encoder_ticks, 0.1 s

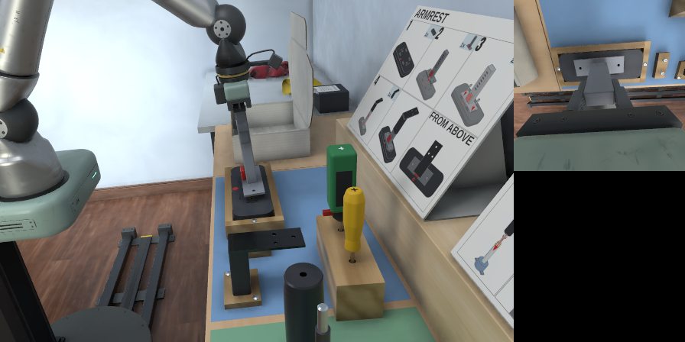R joints 2 22 -7 103 6 51 -12, 545 -55 175, 7 2 -100, 2 -100 -2, 42. Torso joints 429. Camera 534 -879 485, 4 90 -44, 99 -8 -7
2069,2303,1974,3223,2112,2628,1907,42,429

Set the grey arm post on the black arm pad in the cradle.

2068,2301,1972,3231,2114,2622,1912,32,430
